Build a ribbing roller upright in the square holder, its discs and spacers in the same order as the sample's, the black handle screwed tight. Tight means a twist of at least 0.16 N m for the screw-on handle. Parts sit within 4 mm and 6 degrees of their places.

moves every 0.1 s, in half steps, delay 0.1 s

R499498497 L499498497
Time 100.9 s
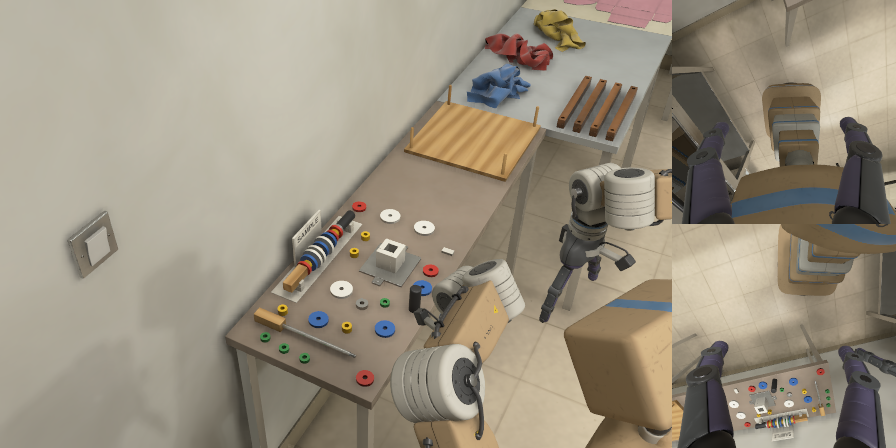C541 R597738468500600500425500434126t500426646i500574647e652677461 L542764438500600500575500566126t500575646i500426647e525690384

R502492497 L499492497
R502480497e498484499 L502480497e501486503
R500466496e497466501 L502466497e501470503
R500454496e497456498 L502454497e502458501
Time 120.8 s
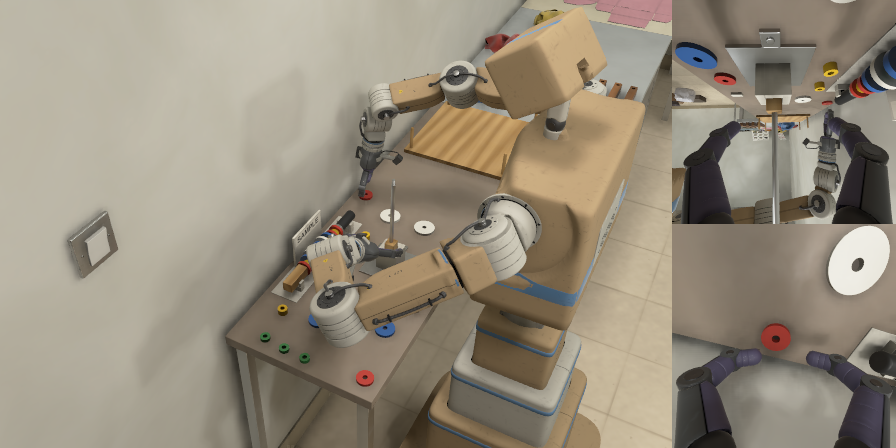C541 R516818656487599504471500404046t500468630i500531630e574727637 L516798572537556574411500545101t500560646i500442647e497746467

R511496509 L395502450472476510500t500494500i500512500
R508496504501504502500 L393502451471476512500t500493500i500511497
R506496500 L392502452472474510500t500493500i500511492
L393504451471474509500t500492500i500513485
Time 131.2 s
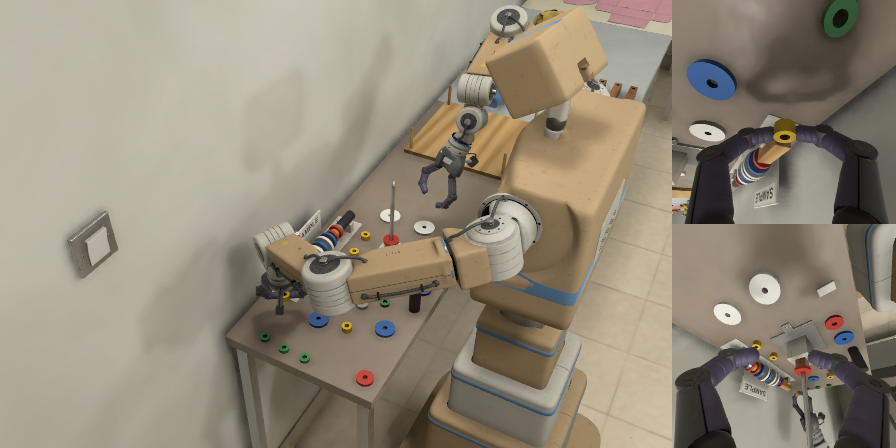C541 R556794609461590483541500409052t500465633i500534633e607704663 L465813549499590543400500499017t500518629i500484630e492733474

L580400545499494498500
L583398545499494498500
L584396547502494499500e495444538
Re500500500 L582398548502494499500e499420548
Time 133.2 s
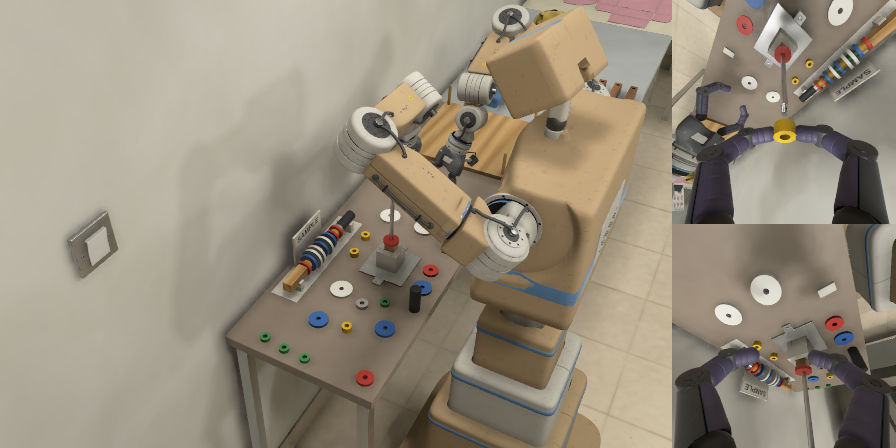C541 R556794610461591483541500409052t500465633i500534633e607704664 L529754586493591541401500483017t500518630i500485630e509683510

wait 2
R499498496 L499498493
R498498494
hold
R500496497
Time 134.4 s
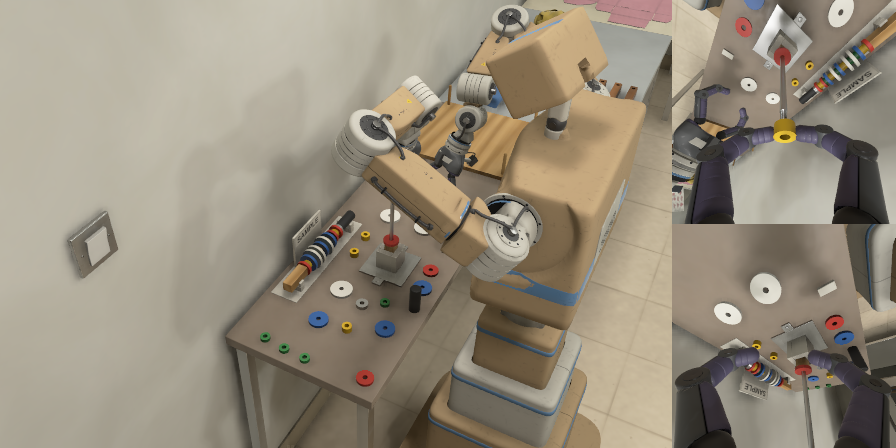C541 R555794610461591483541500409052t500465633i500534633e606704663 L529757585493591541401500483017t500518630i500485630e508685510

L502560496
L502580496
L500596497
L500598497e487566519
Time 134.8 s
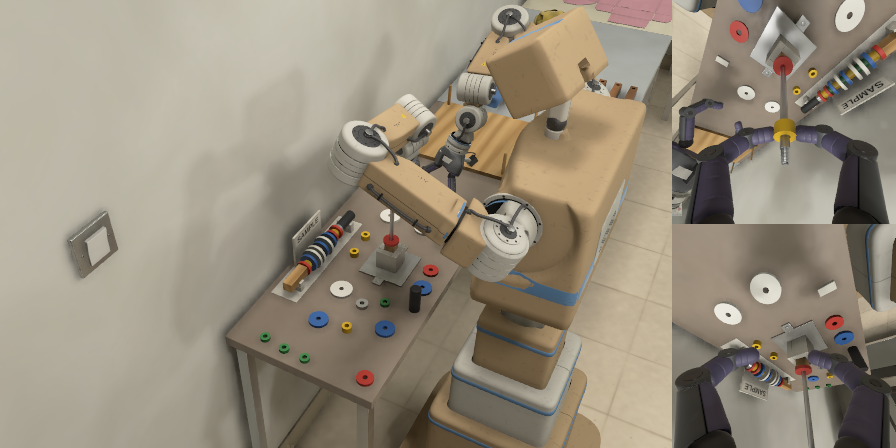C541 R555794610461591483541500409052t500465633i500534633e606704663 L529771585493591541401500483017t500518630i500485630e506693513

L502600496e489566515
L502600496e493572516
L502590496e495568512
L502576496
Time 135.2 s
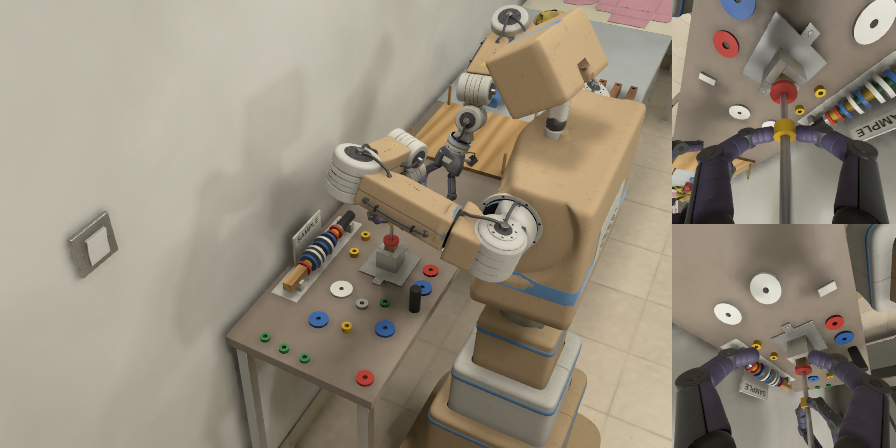C541 R555794610461591483541500409052t500465633i500534633e606704663 L529793585493591541401500483017t500518630i500485630e504707517

L499540496
L500512497
hold
hold
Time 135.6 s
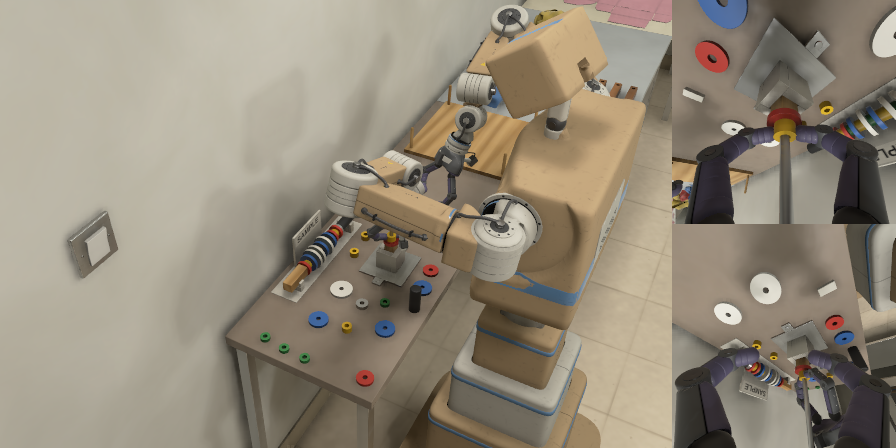C541 R555794610461591483541500409052t500465633i500534633e606704663 L529804585493591541401500483017t500518630i500485630e503715518

L500498497
hold
Lt500497499i500506497
L500494497t500499500i500501500
Lt500502500i500498500
L502494496t500504500i500496500
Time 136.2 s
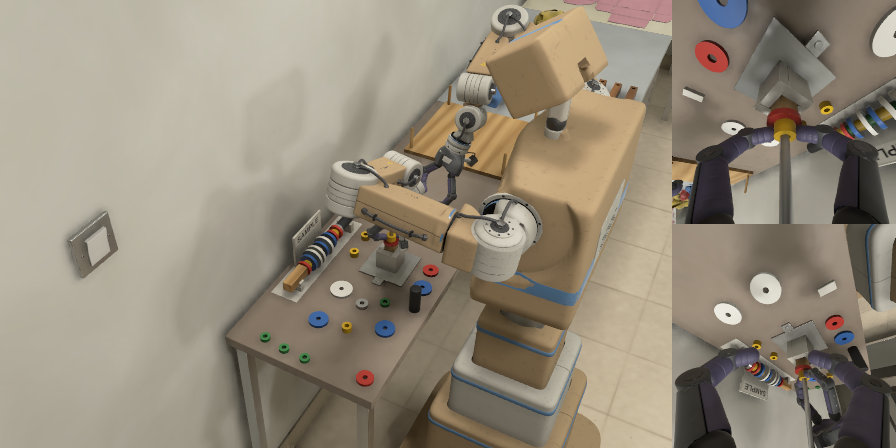C541 R555794610461591482541500409052t500465633i500534633e606704663 L529803585493591542401500483019t500519630i500484631e503715518

R499502483502502499500 L504494483t500505499i500496499
R494512455504506492500 L508492459
R487522422505510488500 L504492434t500501500i500497500
R480530396507516484500 L493494414497498500500
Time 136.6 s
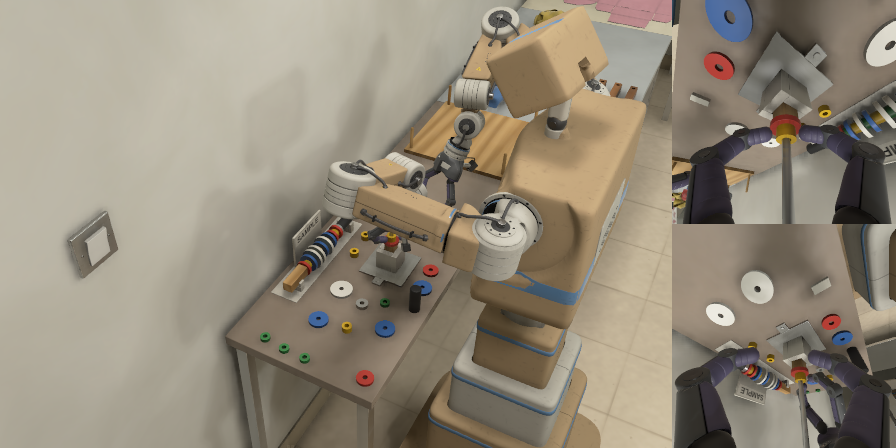C541 R554796604464592485539500408052t500465633i500534633e599704659 L530802580493591542401500483027t500524629i500480630e502715516

R479534379507518481500e365500352 L475498406494494500500
R480536373508520478500 L451504405490490498500
R482540376506520479500 L431508409489486496500e468494406
R480544381504518481500 L421510410486486496500e474494401
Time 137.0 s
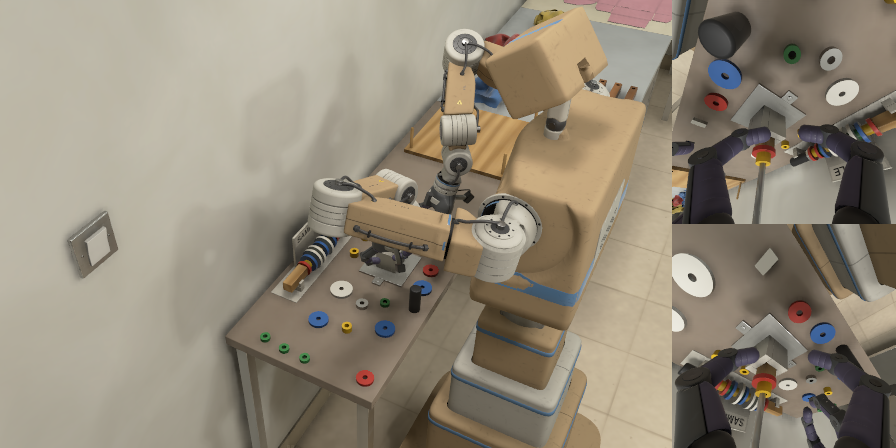C541 R550804579477597494525500403052t500465633i500534633e573704631 L522803560492592537402500478028t500523630i500478630e495713503

R484542406503514485500e466558403 L421510412487486498500e483498402
R493540445501508492500e482566447 L420510411487484498500e488502403
R502534480e496556485 L419510414486484496500e498496410
R503526495500500500500e499540498 L419510414486486496500
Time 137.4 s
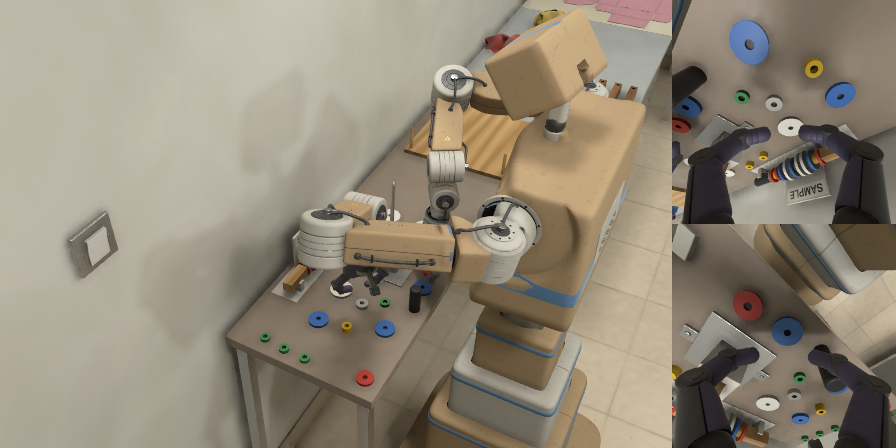C541 R547814563486599498517500401052t500465633i500534633e564715609 L504806541490595528406500467028t500523630i500478630e491713481

R502516499e500528500 L422510414486486496500
R500508497e501524504 L418510409486484496500
R502502499e501514504 L420512411488484495500
Re501508504 L422518414489486496500
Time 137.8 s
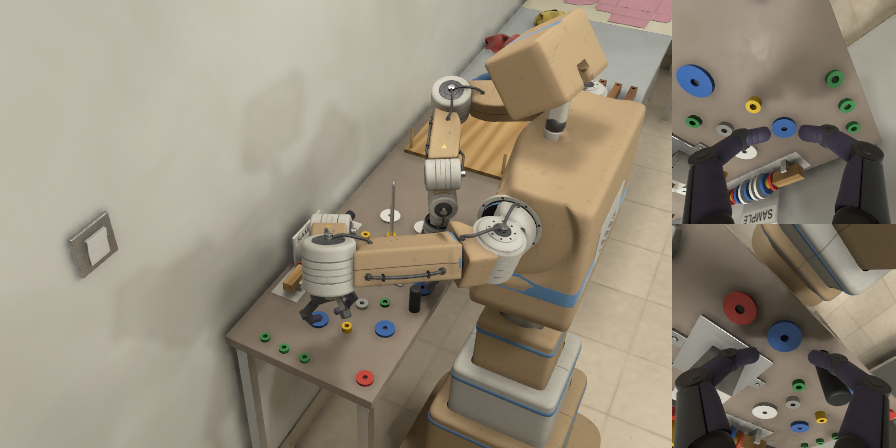C541 R547817562487599498517500401052t500465633i500534633e564722609 L487809522492598518410500457028t500523630i500478630e493712464

L439524431490488498500
L468528465
L488528486497498500500e497528503
L498522494e498526501
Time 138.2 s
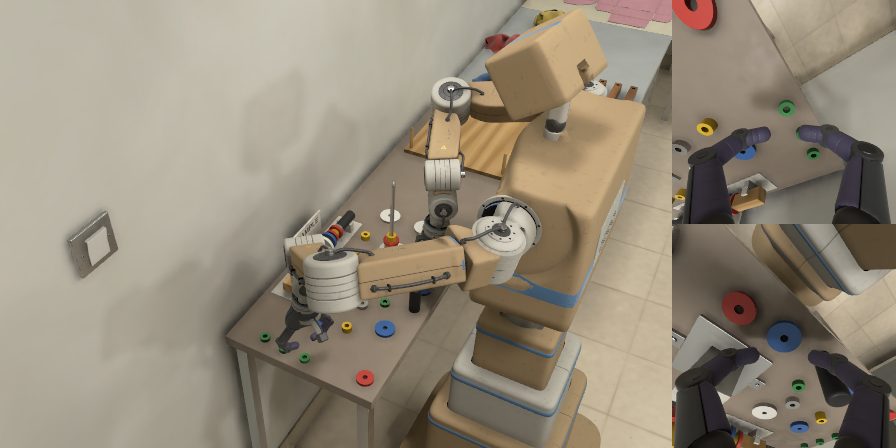C541 R547817562486599498517500401052t500465633i500534633e564723609 L475815510493599513413500451028t500523630i500478630e494715457

L499514496498498501500e498518504
hold
L501500502
hold
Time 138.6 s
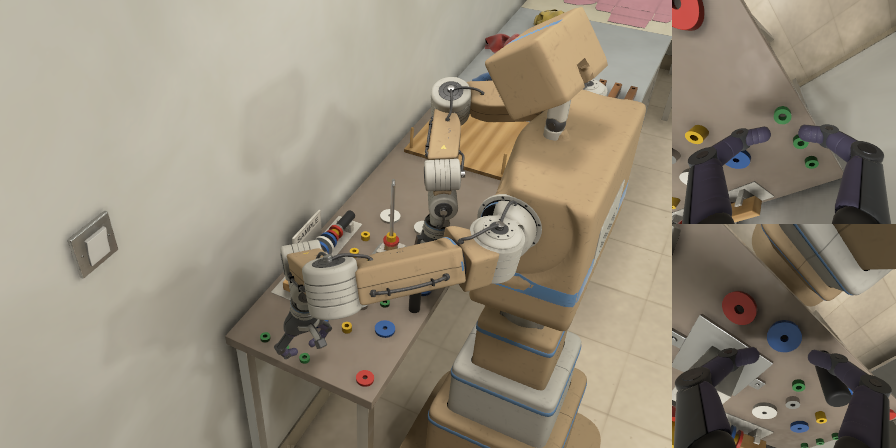C541 R547817562486599498517500401052t500465633i500534633e564723609 L475818509493599512413500450028t500523630i500478630e494718457

hold
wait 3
R504498502 L505496503
R505498503
hold
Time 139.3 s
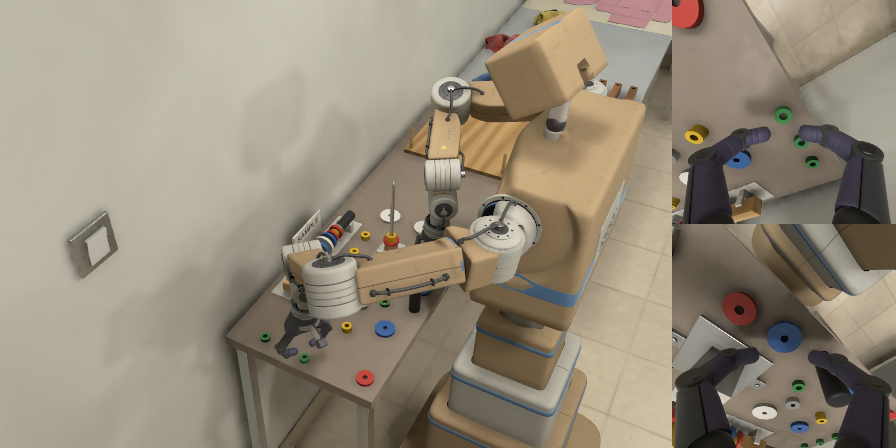C541 R547817562486599498517500401052t500465633i500534633e564723609 L475818509493599512413500450028t500523630i500478630e494719457

hold
L503496500
hold
R502512499
R503530497e502532496
R503540497e505550503
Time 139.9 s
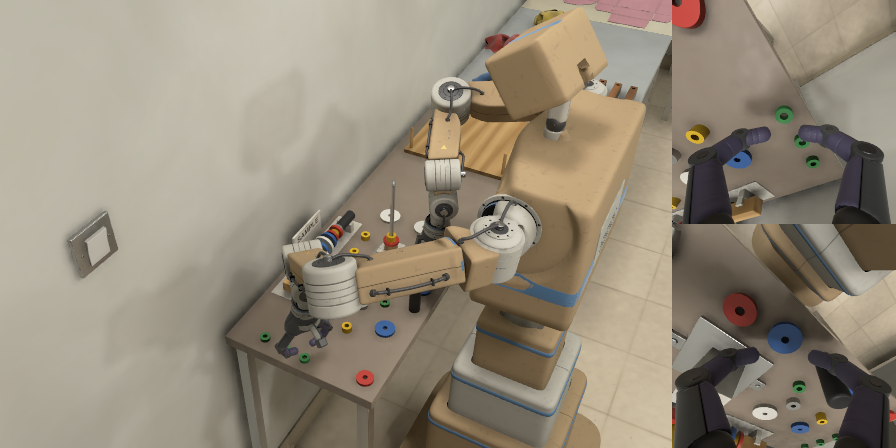C541 R547818562486599498517500401052t500465633i500534633e564724609 L475818509493599512413500451028t500523630i500478630e494719457

R502540499
R501526502
hold
hold
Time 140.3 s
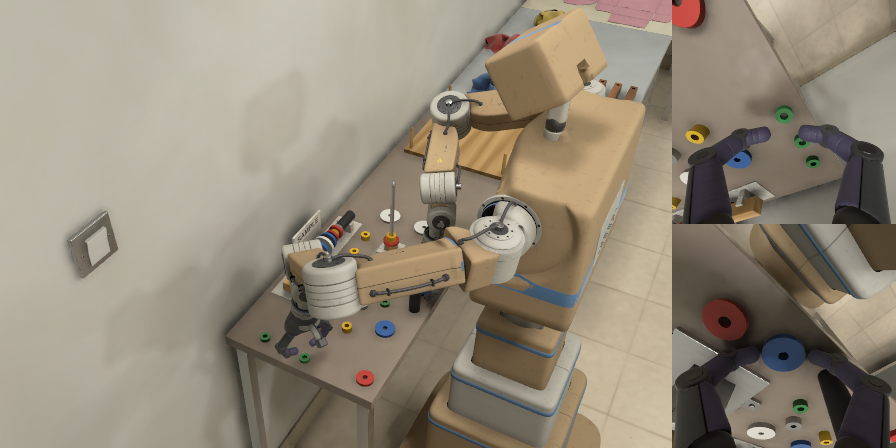C541 R547826562487599498517500401051t500465632i500534633e565732609 L475818509493599512413500451028t500523630i500478630e494719457

R506504500t500501499i500498498
R507508502t500506498i500495498
R507508502500502500500
Ri500495500
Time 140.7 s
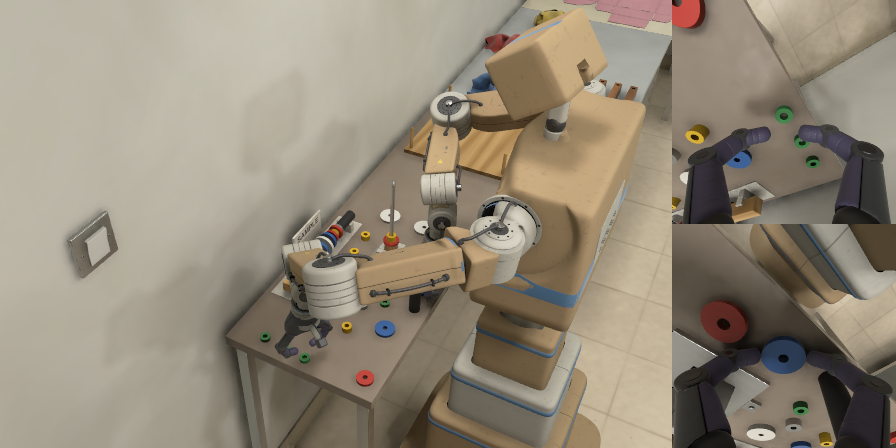C541 R547827562486599498517501401045t500469630i500531630e565732609 L475818509493599512413500450028t500523630i500478630e494719457

Rt500497502i500500501
Rt500499502i500497500
R504502502t500500501i500495499
Rt500501501
R504494502t500503499i500493499
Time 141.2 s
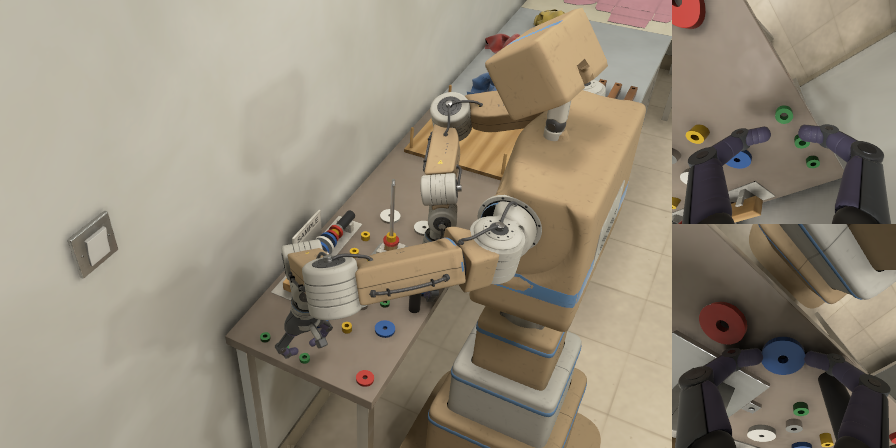C541 R547827562486599498516500401042t500470630i500529630e565733609 L475818509493599512413500450028t500523630i500478630e494719457

R504482502
R503458500
R503432500500498500500t500505499i500494499
R501406502500496500500e496428514
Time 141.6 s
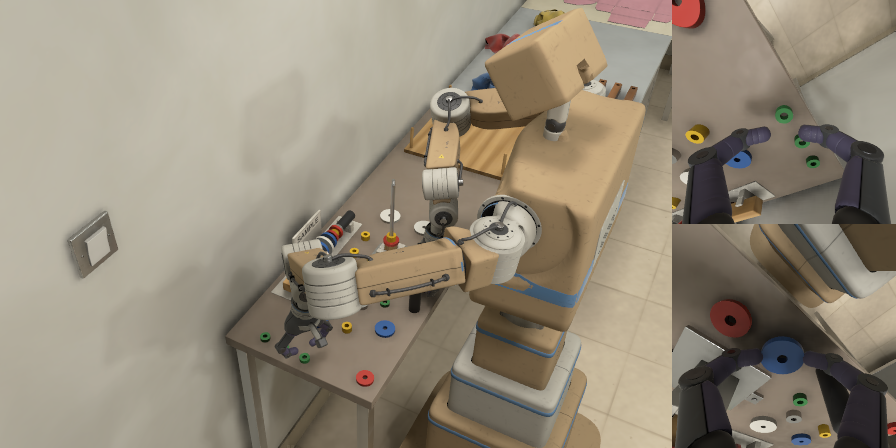C541 R548821562486599498516500401041t500470630i500528630e565730610 L475818509493599512413500451028t500523630i500478630e494719457

R500390503500494500500e499402508 Le498502504
R497376505500492500500e508378509
R495372510500492500500e519378510
R492370515502492499500e530378514
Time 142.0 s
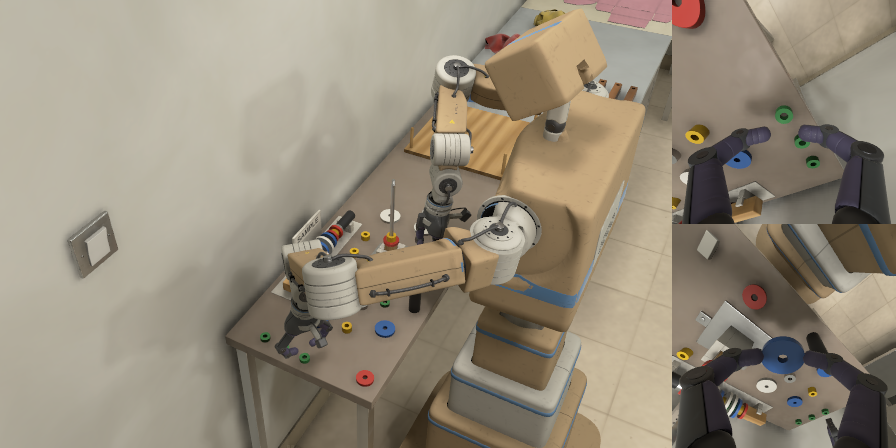C541 R547798563486599497521500402041t500470630i500528631e565711612 L475818509493599512413500451028t500523630i500478630e494719457

R487372519500490497500e538394517
R482374523500490497500e544406518
R481372527499492498500e553408513
R479376528500492500500e552418509
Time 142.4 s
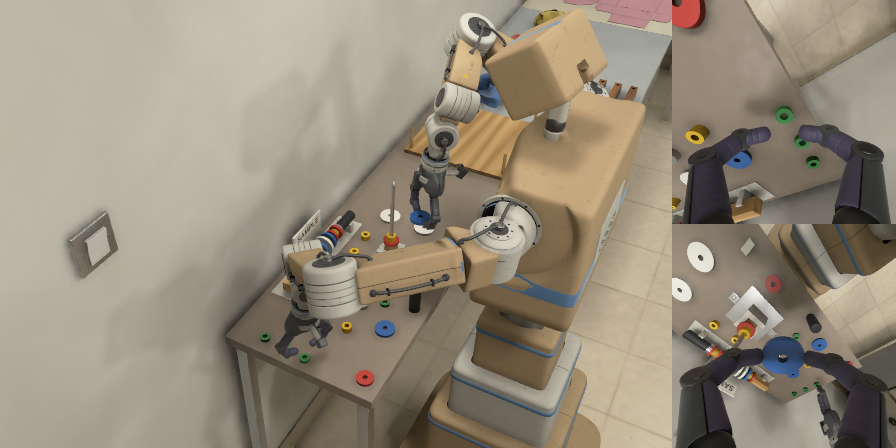C541 R543771567486599497527500404041t500470630i500528631e573687616 L475818509493599512413500451028t500523630i500478630e494719457

R475384532500490500500e545436504
R462422548500492500500
R449466564
R456498556500498500500
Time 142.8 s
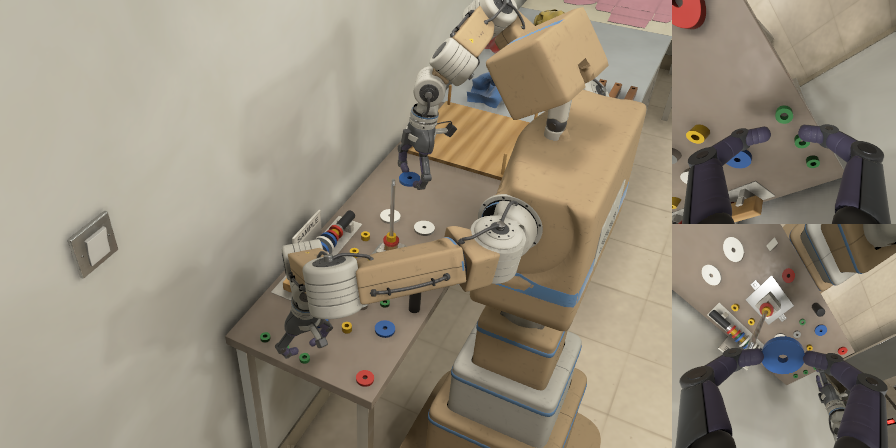C541 R536752576486599495533500406041t500470630i500528631e582674618 L475818509493599512413500450028t500523630i500478630e494719458

R471512537
R485514523
R492510515
R496504508
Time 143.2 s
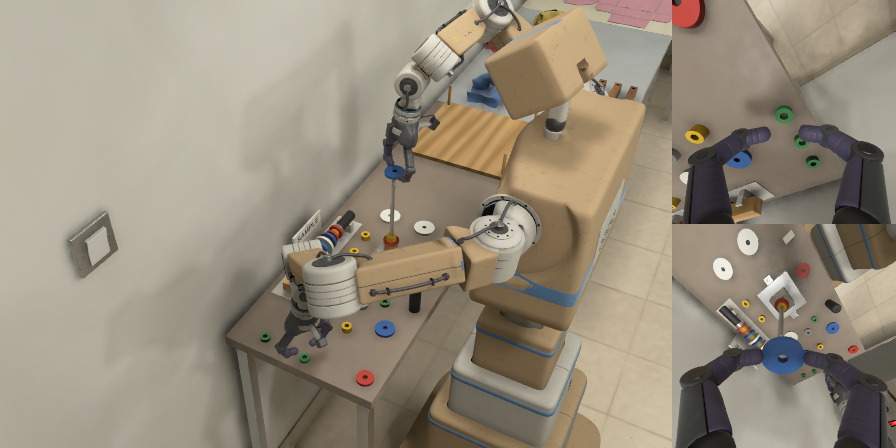C541 R529754583487599495534500406041t500470630i500528631e582676621 L475818509493599512413500450028t500523630i500478630e494719457

R500502506
hold
hold
hold
R507512502t500505498i500491497 L504516502
